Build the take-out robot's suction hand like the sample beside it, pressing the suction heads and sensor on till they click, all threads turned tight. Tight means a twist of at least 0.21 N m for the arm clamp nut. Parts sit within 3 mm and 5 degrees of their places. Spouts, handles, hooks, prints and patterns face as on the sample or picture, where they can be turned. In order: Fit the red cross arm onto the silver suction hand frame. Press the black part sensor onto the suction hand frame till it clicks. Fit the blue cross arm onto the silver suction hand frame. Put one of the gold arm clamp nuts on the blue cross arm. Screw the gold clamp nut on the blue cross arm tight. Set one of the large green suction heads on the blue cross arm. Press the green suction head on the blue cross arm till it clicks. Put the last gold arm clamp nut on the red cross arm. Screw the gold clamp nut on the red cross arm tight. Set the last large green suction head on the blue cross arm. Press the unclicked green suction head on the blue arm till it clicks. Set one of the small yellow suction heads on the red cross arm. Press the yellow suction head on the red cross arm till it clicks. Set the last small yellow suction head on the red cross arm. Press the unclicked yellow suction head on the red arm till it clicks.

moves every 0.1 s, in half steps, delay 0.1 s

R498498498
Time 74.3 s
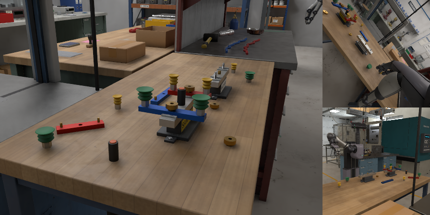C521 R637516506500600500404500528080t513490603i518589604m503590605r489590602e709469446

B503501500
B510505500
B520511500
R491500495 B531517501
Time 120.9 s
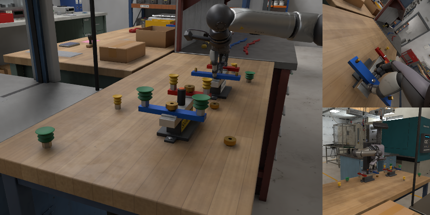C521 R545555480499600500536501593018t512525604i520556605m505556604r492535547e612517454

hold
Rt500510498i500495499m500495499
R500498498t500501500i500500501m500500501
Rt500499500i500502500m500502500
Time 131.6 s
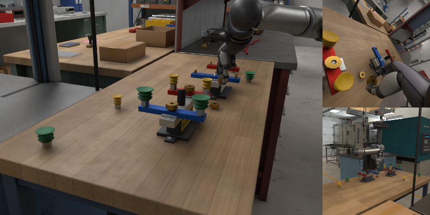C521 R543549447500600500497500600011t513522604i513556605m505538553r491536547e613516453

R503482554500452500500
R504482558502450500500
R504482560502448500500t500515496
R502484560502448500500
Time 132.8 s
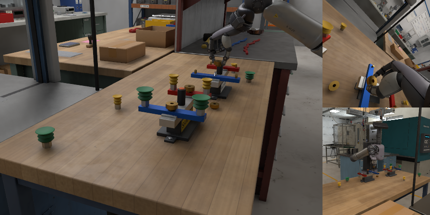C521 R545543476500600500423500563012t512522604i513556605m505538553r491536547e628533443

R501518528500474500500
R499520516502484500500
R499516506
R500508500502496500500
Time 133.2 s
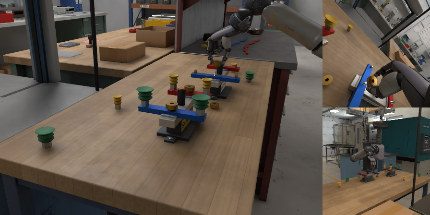C521 R545546479500600500416500554012t512522604i513556605m505538553r491536547e628534443

hold
R500500498
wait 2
R498500498
R498504498498500500500
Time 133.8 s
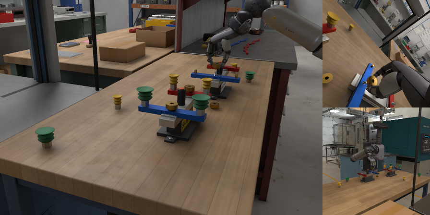C521 R545547480500600501415499553012t512522604i513556605m505538553r491536547e628534443

R495508497
R495512497
R497512496498500498500
R497512496
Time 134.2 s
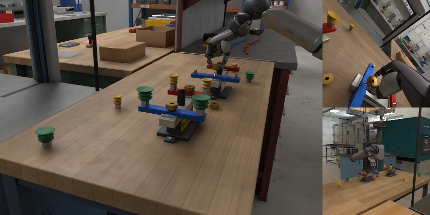C521 R545549479500600500415500553012t512522604i513556605m505538553r491536547e628534443

R500512498
R500512498
R500512498
R500510498
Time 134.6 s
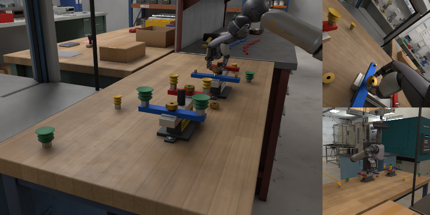C521 R545551479500600499415501553012t512522604i513556605m505538553r491536547e629535442

hold
hold
hold
R500498498500512500500t502517495i503484495
R500498498500528500500i503483495
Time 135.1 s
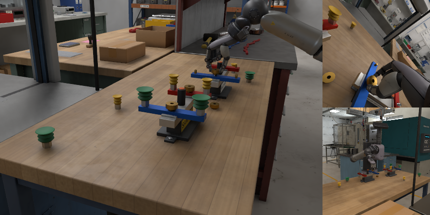C521 R545551479500600499415501553011t512523604i513556605m505538553r491536547e629535442

R500498498500566500500t502518494
R499498496500600500500i502482494e481480519
R497498496502628500500
R497498496502640500500
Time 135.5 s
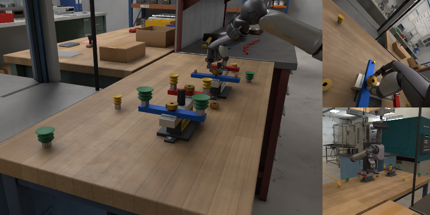C521 R545551479501600498448502585011t511524604i513557605m505538553r491536547e627532445

R498498498502646500500
R498498498502648500500
R498498498504648497500
R500498498504648497500
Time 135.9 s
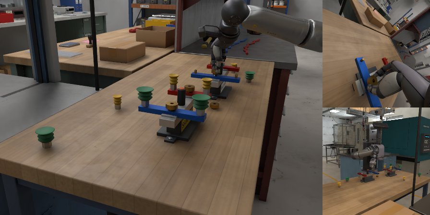C521 R544551479499600498514503599011t511524604i513557605m505538553r491536547e614517453

R500498500503650495500
R498498498501650496500t504516495e392390506
R498498498501650496500e391394492
R498498498502648498500e398406483
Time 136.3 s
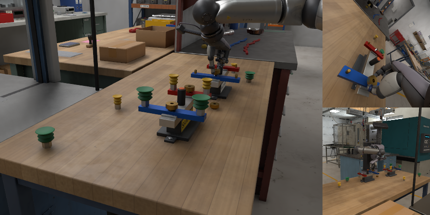C521 R544552479500600498587501549011t512524604i513557605m505538553r491536547e597499455

R498498498502648500500e406418475
R498496500502648500500
R498496500502648500500e445482487
R498498502502648500500
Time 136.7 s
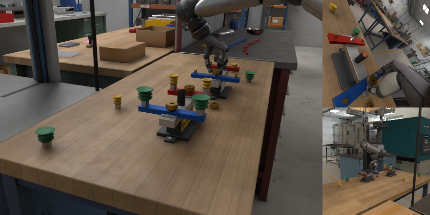C521 R544551479500600499598499481011t513523604i513557605m505538553r491536547e584489452

R498498500502648500500
R498498500502648500500
R500498500500648500500
R500498502500648500500
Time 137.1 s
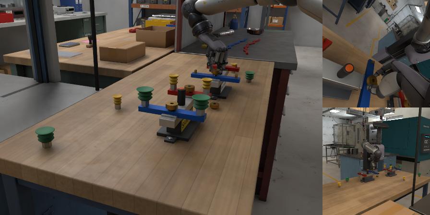C521 R544551480500600500554500416011t512524604i513557605m505538553r491536547e586492453

R502498502500648500500
R502500498498646500500e634600512
R497500496498644500500e635652497
R495500495498642502500e620672479
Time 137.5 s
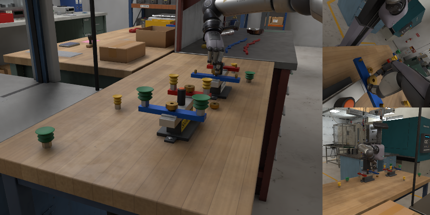C521 R545552480501600500467501405011t512524604i513557605m505538553r491536547e605505455

R498498498500644502500
R502498500500648502500
R502498500502650502500t503519494i502484495
R502496500502646502500
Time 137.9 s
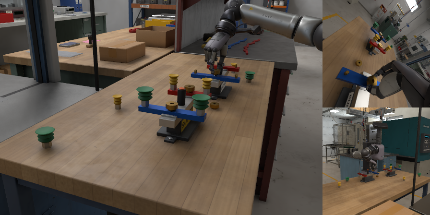C521 R545552479502600499415501447011t512522604i513555605m505538553r491536547e620528449

R502496500503610504500
hold
hold
R500498500500510502500
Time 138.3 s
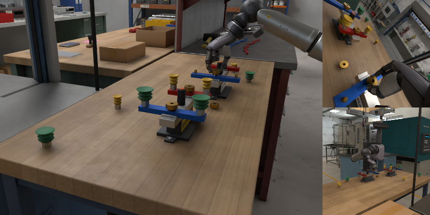C521 R545551479500600499400500501011t513523604i512556605m505538553r491536547e626534444

hold
hold
R500498498500498500500t501514496i502485496
R500498498500496500500t501505499i501494499
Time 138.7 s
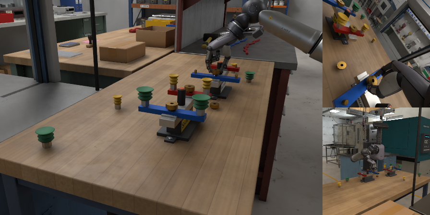C521 R545551480500600499400500503011t513523604i512556605m505538553r491536547e626534444

R500498498500490500500t500499500i500501500
R500498498502476500500t500498500i500502500
R500500498502440498500t500497500i500503500
R500500500500402498500t500496500i500503500
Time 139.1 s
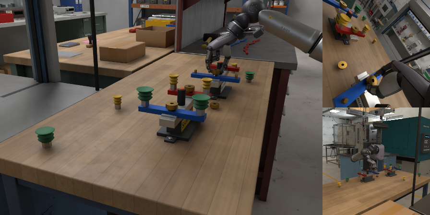C521 R545552479500600500400500490015t513521604i512559605m505538553r491536547e625533445

R498498500500374500500
R496496501498360502500
R498496500499356504500t499498500m500499504r500499503
R498494500501354504500m500499506r501498505
